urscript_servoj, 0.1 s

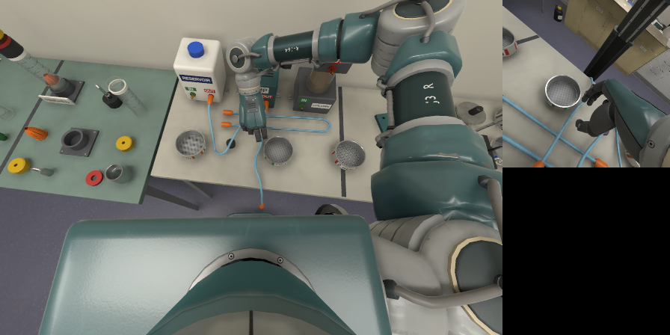R joints 87 19 -113 88 -64 88 63, 417 -40 98, 6 -13 -99, -100 -5 -5, 39, tips 15 20 124, 23 74 125, 6 74 125, -10 40 66, -21 39 60. Torso joints 746. Base. Camera 106 -3 639, 31 0 -95, -2 -100 0
servoj([1.5270, 0.3362, -1.9703, 1.5386, -1.1123, 1.5340, 1.1008])
rq_move(152)
set_thumb([0.015, 0.020, 0.124])
set_index([0.023, 0.074, 0.125])
set_middle([0.006, 0.074, 0.125])
set_ring([-0.010, 0.040, 0.066])
set_little([-0.021, 0.039, 0.060])
set_torso([0.746])
set_base([0.000, 0.000, 0.0000])

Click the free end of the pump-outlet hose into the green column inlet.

servoj([1.5189, 0.4279, -1.9721, 1.6484, -1.0629, 1.3760, 1.3568])
rq_move(153)
set_thumb([0.015, 0.020, 0.125])
set_index([0.023, 0.073, 0.125])
set_torso([0.750])
set_base([0.000, 0.000, -0.0001])
